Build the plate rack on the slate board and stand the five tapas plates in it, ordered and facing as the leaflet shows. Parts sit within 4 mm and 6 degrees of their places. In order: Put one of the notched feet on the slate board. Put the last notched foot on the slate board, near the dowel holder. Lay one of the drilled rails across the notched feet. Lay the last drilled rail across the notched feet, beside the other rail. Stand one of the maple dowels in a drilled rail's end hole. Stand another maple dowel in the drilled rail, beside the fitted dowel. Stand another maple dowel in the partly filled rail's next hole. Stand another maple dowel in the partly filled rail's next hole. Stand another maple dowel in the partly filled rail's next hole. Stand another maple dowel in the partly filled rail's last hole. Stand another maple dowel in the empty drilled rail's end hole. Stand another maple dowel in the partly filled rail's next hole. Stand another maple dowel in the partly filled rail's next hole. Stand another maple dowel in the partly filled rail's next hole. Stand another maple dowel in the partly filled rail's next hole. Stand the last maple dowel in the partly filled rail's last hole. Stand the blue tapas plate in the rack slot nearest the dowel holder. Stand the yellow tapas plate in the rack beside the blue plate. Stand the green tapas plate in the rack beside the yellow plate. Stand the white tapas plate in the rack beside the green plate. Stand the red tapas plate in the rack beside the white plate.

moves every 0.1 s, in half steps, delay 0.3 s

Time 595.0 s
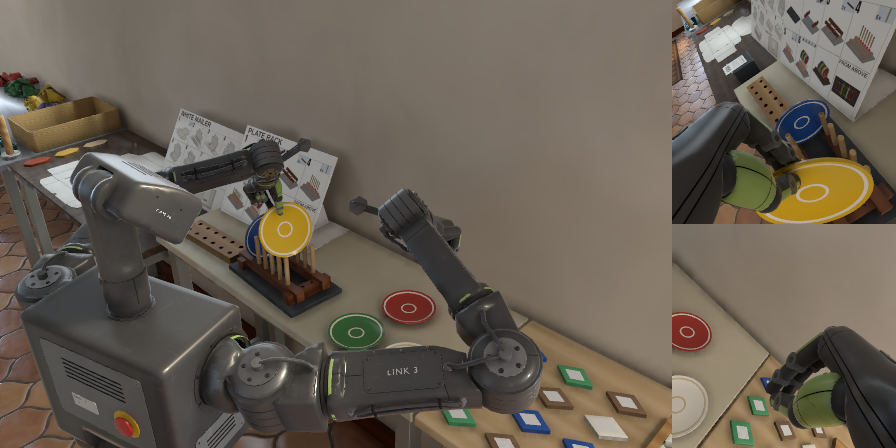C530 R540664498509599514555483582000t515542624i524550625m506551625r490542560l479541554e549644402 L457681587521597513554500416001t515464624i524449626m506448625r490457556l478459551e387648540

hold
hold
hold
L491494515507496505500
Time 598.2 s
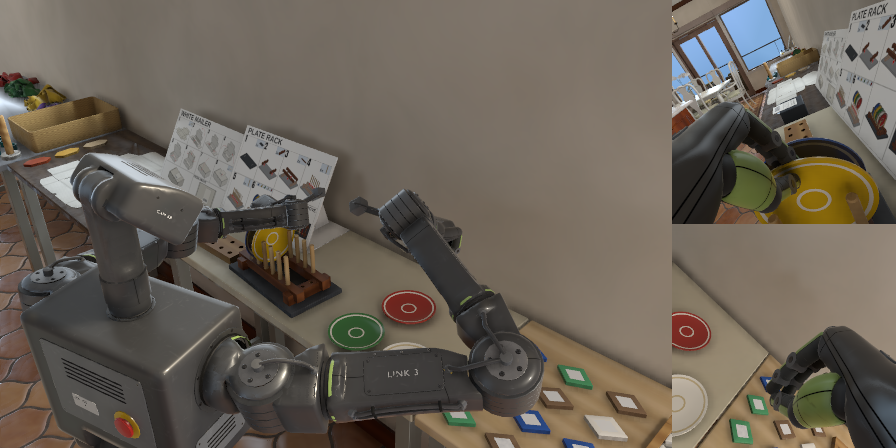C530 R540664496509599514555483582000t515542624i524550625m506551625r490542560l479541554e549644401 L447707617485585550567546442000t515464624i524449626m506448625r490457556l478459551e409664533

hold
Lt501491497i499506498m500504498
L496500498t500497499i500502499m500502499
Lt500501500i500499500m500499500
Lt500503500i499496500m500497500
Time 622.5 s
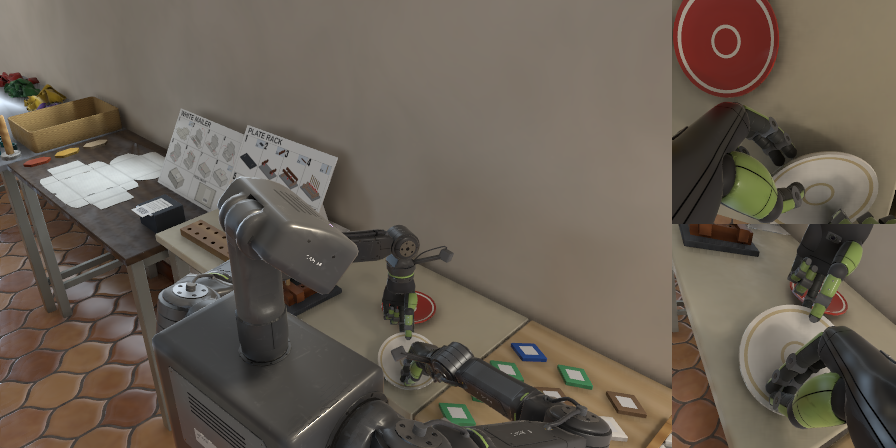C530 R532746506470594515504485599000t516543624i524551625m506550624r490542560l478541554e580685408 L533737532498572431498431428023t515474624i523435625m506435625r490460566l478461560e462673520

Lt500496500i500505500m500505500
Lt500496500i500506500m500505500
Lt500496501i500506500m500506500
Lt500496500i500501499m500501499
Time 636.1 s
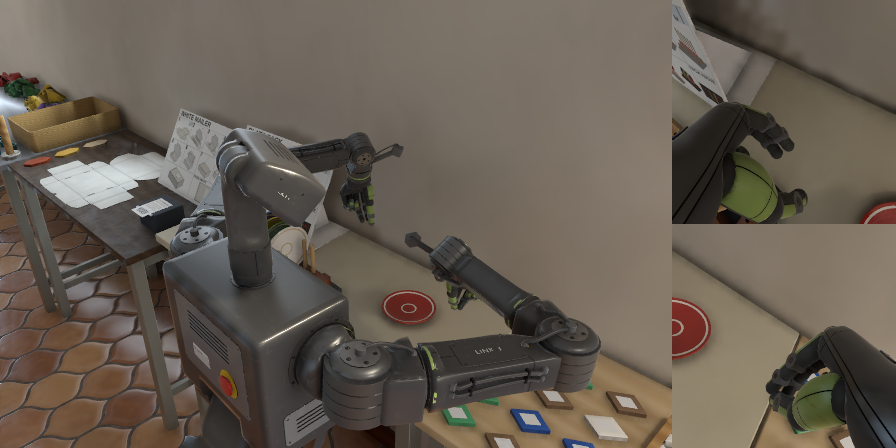C530 R558709525488599512568499573000t515542623i524551625m506550625r490542561l479540555e579661428 L515704609518594470525466409040t515481625i524426625m506426626r490460566l479461559e440651572

R454550569502490509500 L550574456470514489500
R454552569501492507500 L547568459471514490500
R454552569501492507500 L536554465478510492500
R455548565501492507500 L524536475485506494500
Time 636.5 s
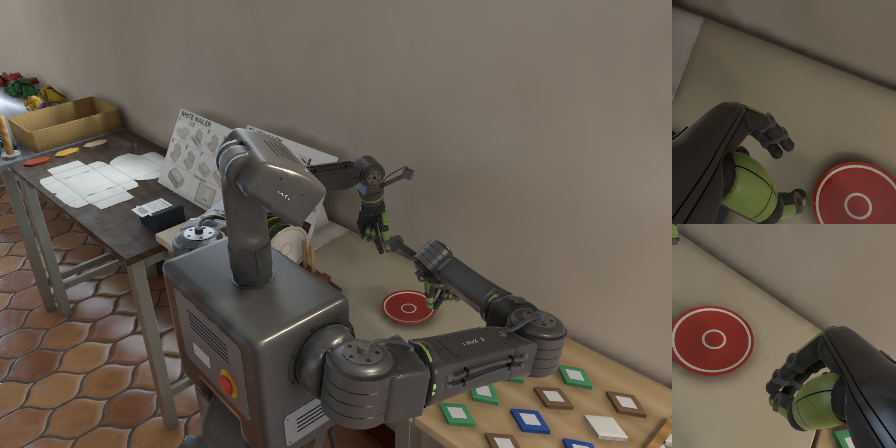C530 R547721541481598511563503578000t515542623i524551625m506550625r490542561l479540555e573668443 L526721599521582447512444418040t515481625i524426625m506426626r490460566l479461559e447660571

R464538551502494506500 L510514487
R475524536503496503500 L502502493
R487510516
R497500503
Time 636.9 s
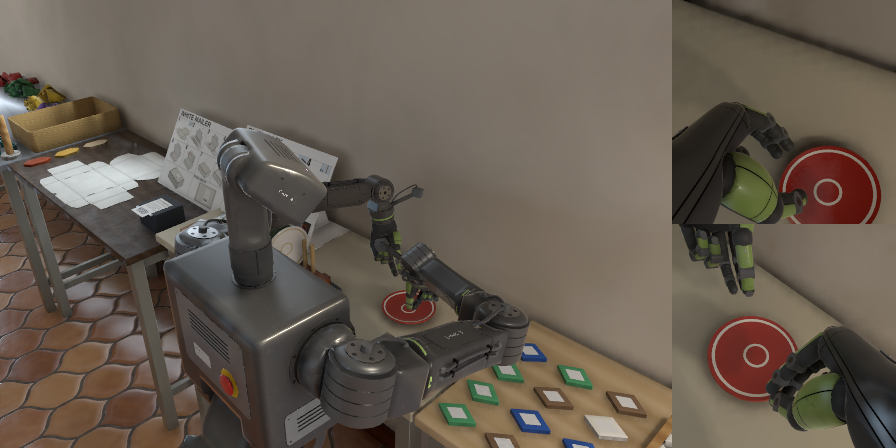C530 R537732556475597508557508582000t515542623i524551625m506550625r490542561l479540555e562674457 L533731593521571433503431428040t515481625i524426625m506426626r490460566l479461559e457668567

hold
hold
R502518496 L497492490
R503536495 L493486485
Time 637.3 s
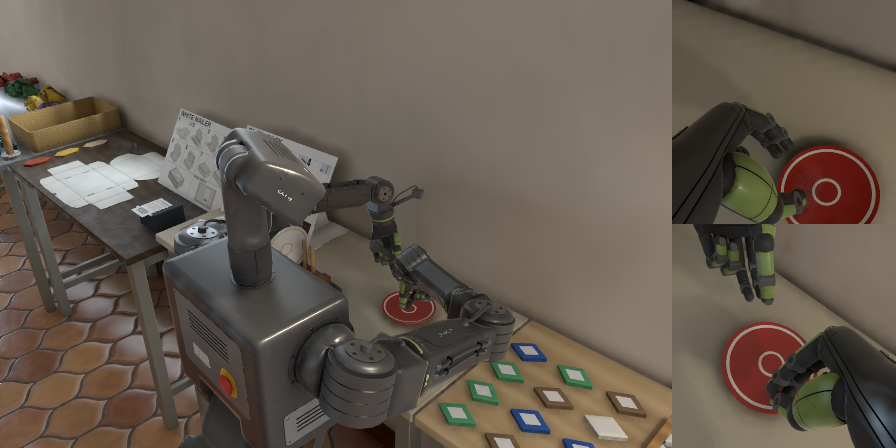C530 R535735560474596509556507582000t515542623i524551625m506550625r490542561l479540555e558676462 L533731592521571433503431428040t515481625i524426625m506426626r490460566l479461559e457668567

R503540495
R502530496 L498494494
R501522494
R499516493
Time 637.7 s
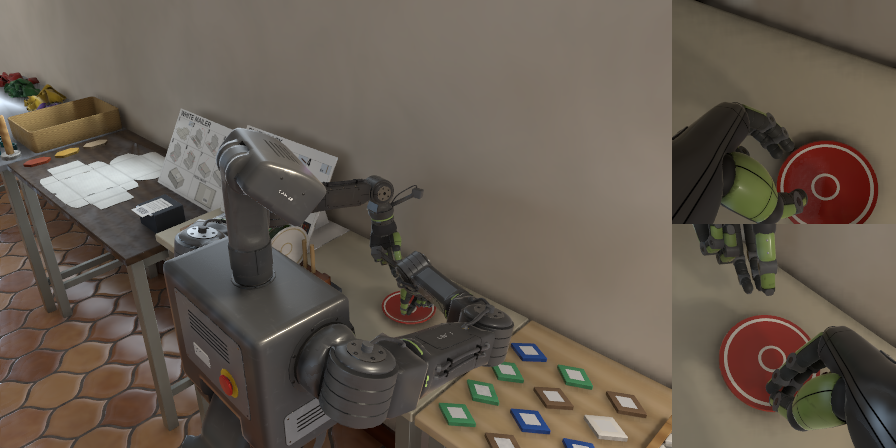C530 R536740559474596509556507582000t515542623i524551625m506550625r490542561l479540555e557678461 L532730591521572433503431427040t515481625i524426625m506426626r490460566l479461559e456668568

R499514493
R498512491
R498508494
R499504496
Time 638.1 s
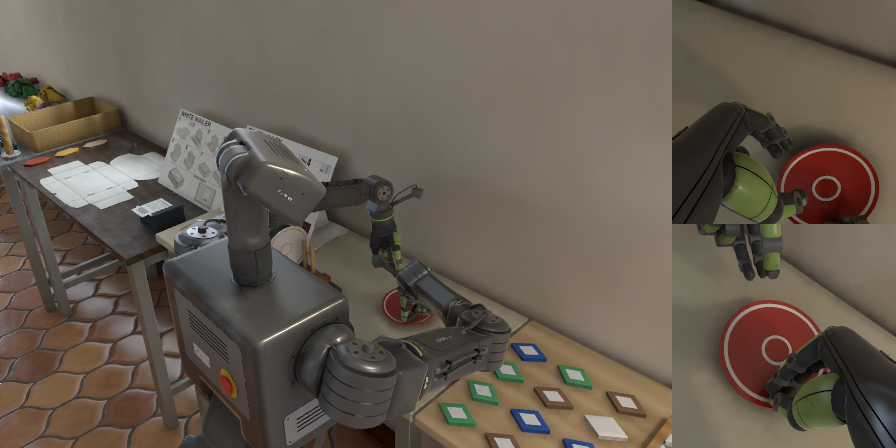C530 R536745559475596509556507582000t516542623i524551625m506549624r490542561l479540555e556681461 L532730591521571433503431427040t515481625i524426625m506426626r490460566l479461559e455668568

hold
Ri499498499
L501498494t500493500i500505500m500506500
L505508488498500504500
L510518481499500508500t500493500i500505500m500506500
L511522475499500508500t500495500i500505500m500506500
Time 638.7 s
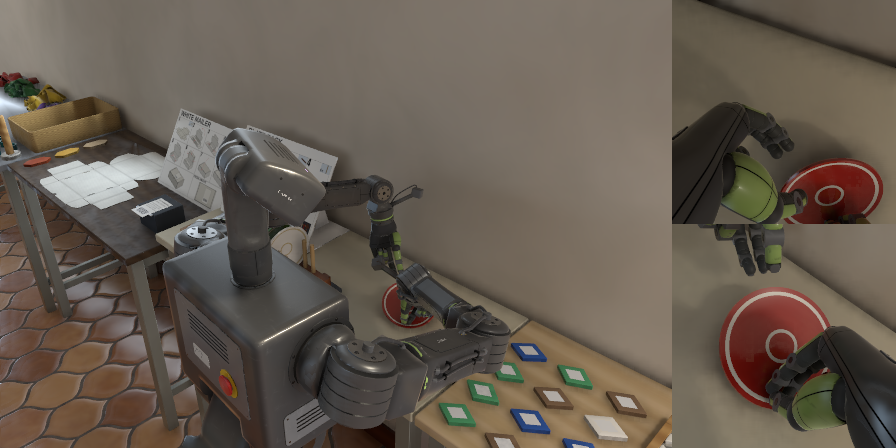C530 R536746559475596509556507582000t516542623i524550625m506549624r490542561l479540555e556682461 L532730591521571433503431427040t515481625i524426625m506426626r490460566l479461559e455668568

L510522474499500506500t500495500i500505500m500506500
L507520476t500495500i500505500m500506500
L503516479t500495500i500505500m500506500
L500508487t500495500i500505500m500506500
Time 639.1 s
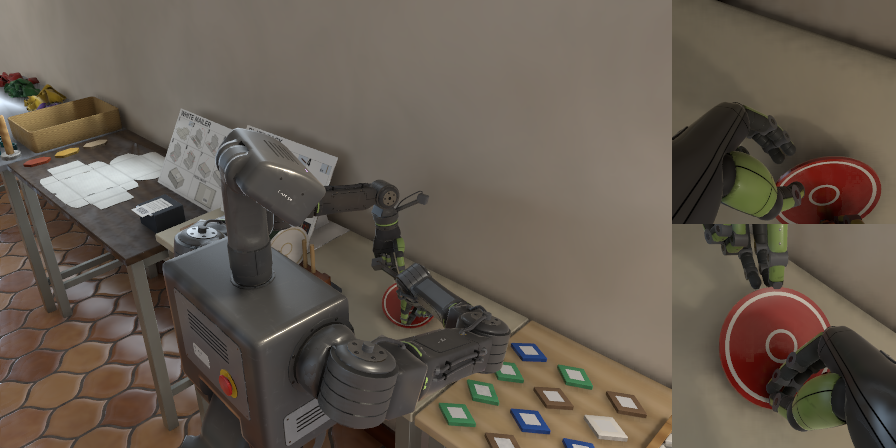C530 R536746559475596509556507582000t516542623i524550625m506549624r490542561l479540555e556682461 L534734588518572433506431428025t515473625i524432625m506433626r490460566l479461559e459669566

Lt500495500i500505500m500506500
Lt500495500i500505500m500506500
Lt500495500i500505500m500501500
Lt500495500i500505500m500500499
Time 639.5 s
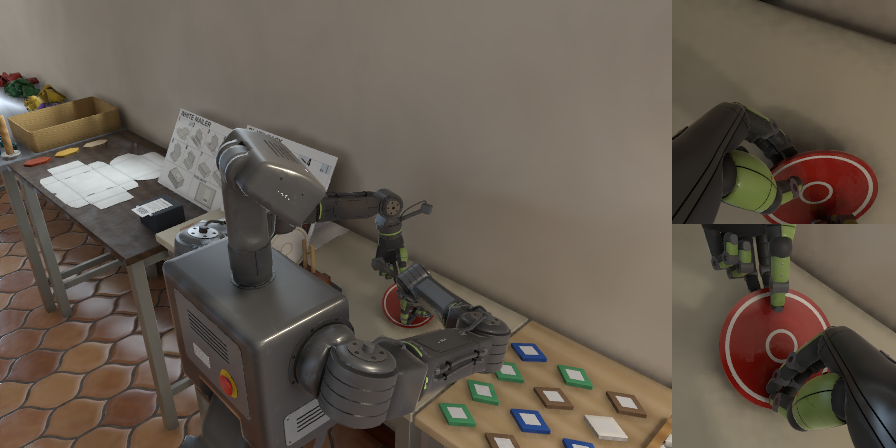C530 R536746559475596509556507582000t516542623i524551625m506549624r490542561l479540555e556682461 L535738584517572432507431428012t515467625i524439625m506441626r490460566l479461559e460671566

Rm500501501 Lt500494500i500506500
Rt501503499 Lt500497498i499502499m500505498
Lt500492497i499504498m499507498r500500498l500500499
Lt501488495i498506497m499509497r500500497l501500497
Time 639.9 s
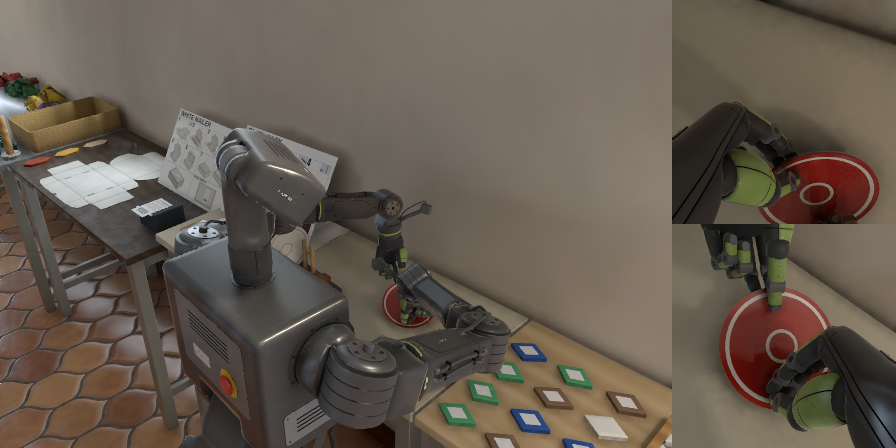C530 R536746559475596509556507582000t516542623i524550625m506549624r490542561l479540555e556682461 L535738584517572433507431428003t515461625i524444626m506443626r490460566l479461559e460671566

Lt501487495i499506497
R499498493 Lt502486495i499507497r500500497l501499497
R498480481 Lr500500497
R499456467 Lr500500497l500500498
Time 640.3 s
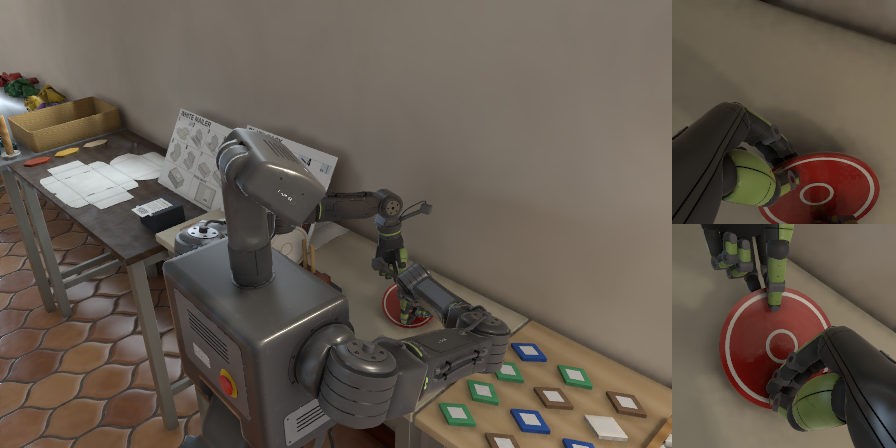C530 R536746559475596509556507582000t516542623i524550625m506549624r490542561l479540555e556682461 L535738584517572433507431428001t515461625i524445626m506445626r490460565l479461559e459671566

R513436450502502499500 L498488491507500496500r500500497l500500498
R527430436502504496500 L497478487518500493500
R540430429499508493500 L493470482526502491500r500499497l500499498e456474518
R547434425499510493500 L492466478531502490500
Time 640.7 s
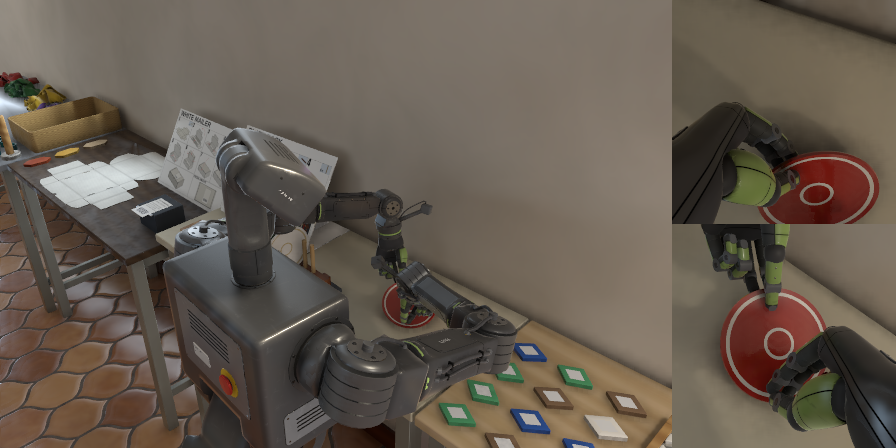C530 R536742556475596509556507582000t516542623i524551625m506550625r490542561l479540555e560680458 L535738584517572432507431428000t515460624i524445625m506445626r490460561l479460555e460671566

R551436424499510493500 L491464474534500490500
R551436424499508493500 L493462469535500492500r499499499l500499499
R551436424498508491500 L496462467535500492500
R551436424500510490500 L496460467535500495500
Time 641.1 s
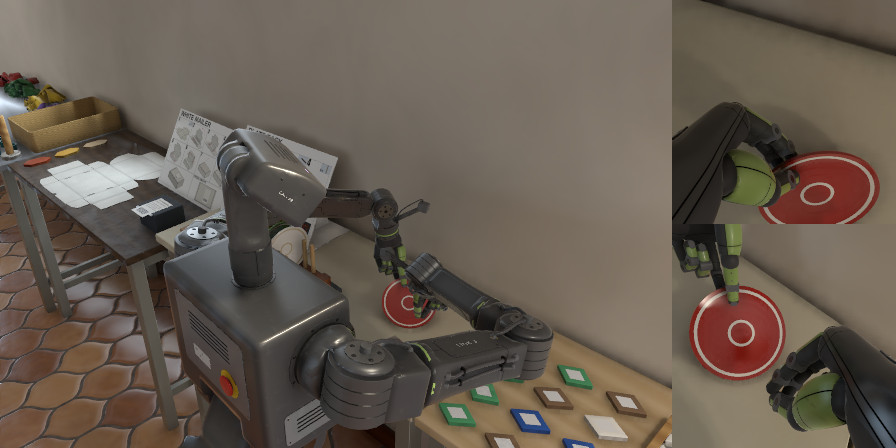C530 R544728541480597512561503579000t516542623i524551625m506550625r490542561l479540555e571672446 L534733582521581446502444417000t515460624i524445625m506445626r491459558l479459552e450666569

R553436425501510492500 L496454464535500495500i498507498r500499499
R553438425499508493500 L495444463535500495500
R551436424498508491500 L494434461535500495500
R551436424498510491500 L495426463533500496500e517466499
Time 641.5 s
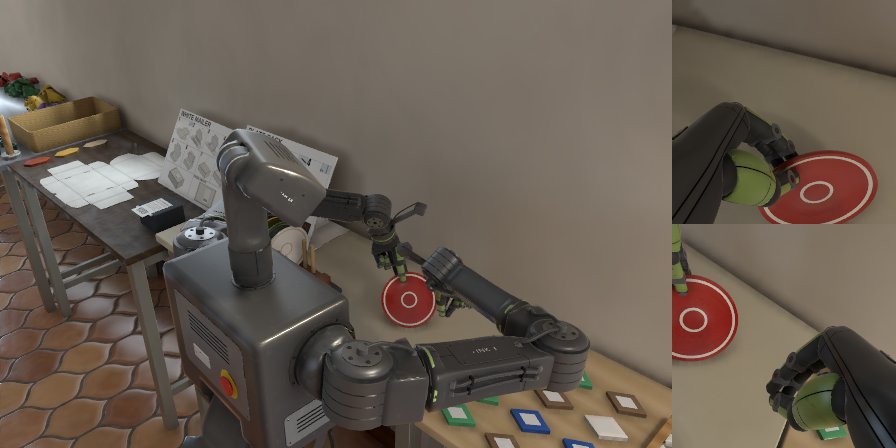C530 R555714526487598513567499575000t516542623i524551625m506550625r490542561l479540555e578664431 L533726576526591469500468405000t515460624i524445625m506445626r490458557l478458552e444662571

R550438425498508491500 L498422481531496500500e525462495
R550438428498508491500 L501424507529492504500e531462493
R551438427498508491500i500498500 L504436543526486510500t501486495m500505498r500499499
R550436428498508491500 L509444573521482513500
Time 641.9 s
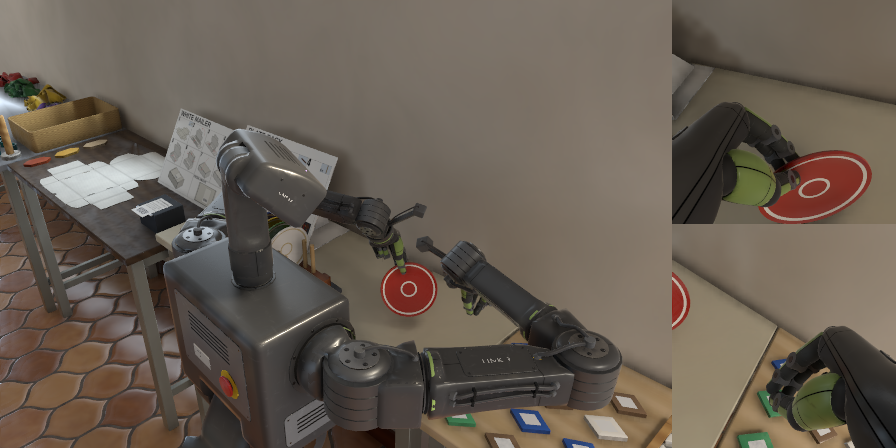C530 R567701510494599513572495570000t516542623i524551625m506550625r490542561l479540555e582656414 L532712570530595494499494400000t515461625i524446626m506446625r490458556l478458551e445656571

R550438428498510491500 L510450585518480516500
R548438429500508490500i499498499 L509452583516480516500
R550438428498508491500 L507460565513484513500
R550436428498508491500 L504472543509490508500
